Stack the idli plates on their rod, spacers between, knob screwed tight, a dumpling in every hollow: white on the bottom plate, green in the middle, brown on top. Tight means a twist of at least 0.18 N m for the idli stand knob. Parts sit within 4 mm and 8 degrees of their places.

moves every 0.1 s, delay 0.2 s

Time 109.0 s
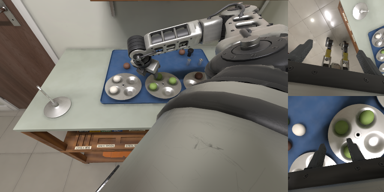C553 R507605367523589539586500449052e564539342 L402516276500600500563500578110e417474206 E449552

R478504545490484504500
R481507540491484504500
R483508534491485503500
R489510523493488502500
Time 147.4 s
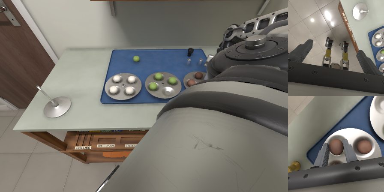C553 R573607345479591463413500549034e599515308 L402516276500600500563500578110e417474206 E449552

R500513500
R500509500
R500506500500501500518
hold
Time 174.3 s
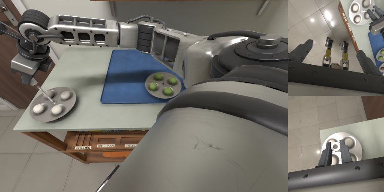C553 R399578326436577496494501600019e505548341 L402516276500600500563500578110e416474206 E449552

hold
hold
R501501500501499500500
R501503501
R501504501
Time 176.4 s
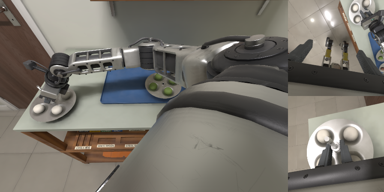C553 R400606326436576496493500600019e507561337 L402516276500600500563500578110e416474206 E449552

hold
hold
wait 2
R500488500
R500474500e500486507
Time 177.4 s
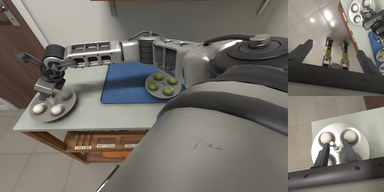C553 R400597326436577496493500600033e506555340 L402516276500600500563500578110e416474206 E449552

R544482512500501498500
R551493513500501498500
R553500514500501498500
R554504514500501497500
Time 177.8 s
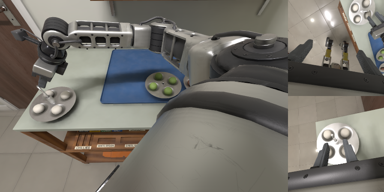C553 R412582330437578497494500600033e516549345 L402516276500600500563500578110e416474206 E449552

R554505514500500497500
R554506514500500497500
R554507514500501497500
R554507514500501497500
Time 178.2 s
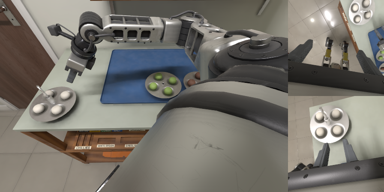C553 R435583336440580498495499600033e539546348 L402516276500600500563500578110e416474206 E449552

R554507514500501497500
R553508514499501497500
R553509514499501497500
R553509514500501498500
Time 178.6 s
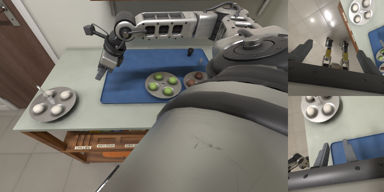C553 R458585342443582499497499600033e562539343 L402516276500600500563500578110e416474206 E449552

R553509513500501498500
R553510513500501497500
R552511514500501497500
R552513514500501497500e522480475
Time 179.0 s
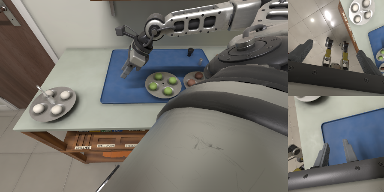C553 R481589348445584499498500600033e580527333 L402516276500600500563500578110e416474206 E449552

R552515514500501497500e518485477
R551517513500501497500e514488480
R548521512500501496500e510492485
R542524511500501497500
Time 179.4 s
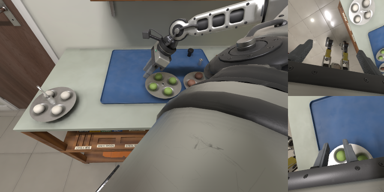C552 R504595354449586500500500600033e590518322 L402516276500600500563500578110e416474206 E449552

R529524508500501497500
R515521504
R506513501
hold
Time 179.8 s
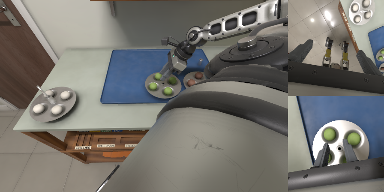C553 R521604358452588501502500600033e593516318 L402516276500600500563500578110e416474206 E449552

R500501500
hold
R500501500
R499507500
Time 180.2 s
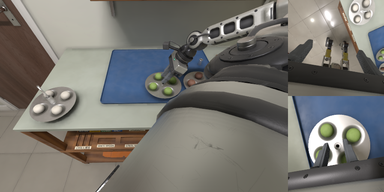C552 R523608358453588501502500600033e592516319 L402516276500600500563500578110e416474206 E449552

R499513500
R500514501
R500512500
R500509500
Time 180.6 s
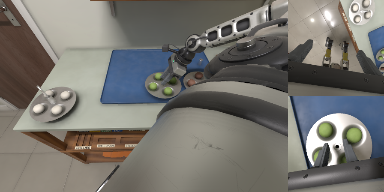C553 R523612359453588501502500600033e591518321 L402516276500600500563500578110e416474206 E449552

R500506500
R500503500
hold
R500501500
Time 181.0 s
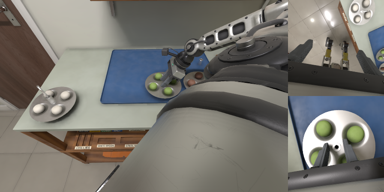C553 R523615359453588501502500600033e590519323 L402516276500600500563500578110e416474206 E449552

R500501500500500500466
hold
hold
hold
hold
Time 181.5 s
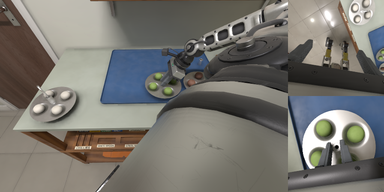C552 R523615359453588501502500600019e590519323 L402516276500600500563500578110e416474206 E449552

hold
R499490500
R497477499
R492462498
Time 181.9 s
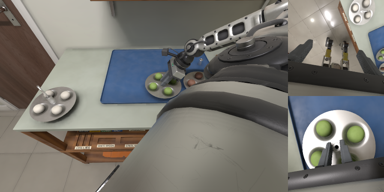C552 R523615359453588501502500600019e590519323 L402516276500600500563500578110e416474206 E449552

R486454496
R477454494500499500500e503494493
R468459492500498500500e499500501
R461466491500497500500e493506511
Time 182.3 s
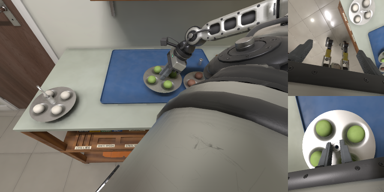C553 R519601358453588501502500600019e592514318 L402516276500600500563500578110e416474206 E449552

R457472489500497500500e489512518
R453477488500497501500
R451481487500496501500
R450485487500496501500
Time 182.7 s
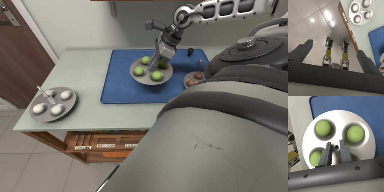C553 R504586354454589499498500600019e590517322 L402516276500600500563500578110e416474206 E449552

R450487487500496501500
R450489487500497501500
R449490487500497500500
R449492487500496500500
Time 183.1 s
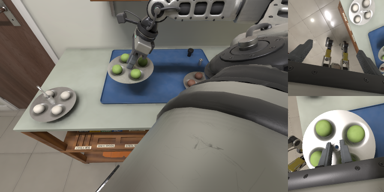C553 R482579348454589497493500600019e578528335 L402516276500600500563500578110e416474206 E449552

R449493486500496501500
R449494486500496501500
R449495486500496500500
R449496486500496500500
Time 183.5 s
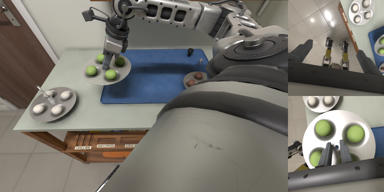C553 R460576342454589494487500599019e557540345 L402516276500600500563500578110e416474206 E449552

R449496486500496501500e446505502
R449497486500496501500e449500499
R449498486500496501500e449500495
R449499487500495500500
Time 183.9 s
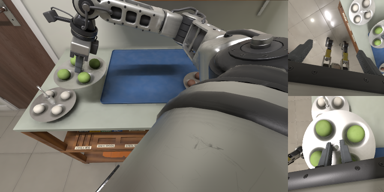C553 R438574336455589491481500598019e532545348 L402516276500600500563500578110e416474206 E449552

R449500487500495500500
R451502487500495501500
R455505488501495501500
R466509491501496501500
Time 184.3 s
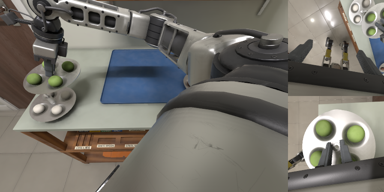C553 R416574330456589488475501597019e509545344 L402516276500600500563500578110e416474206 E449552

R478510494500497501500
R490511498
R497509500
R500505501
